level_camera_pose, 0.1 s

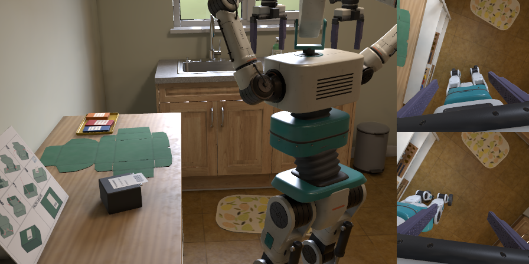R 621 344 1924, 0 100 0, 87 0 50, 128. L 270 316 1799, 0 100 0, 87 0 50, 128. Base. Camera 727, -1 35 94, 100 2 0
R655586731500600500587500550128 L567579700500600500587500550128 B500500500

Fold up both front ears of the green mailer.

R655586732500600500587500550128 B537500500
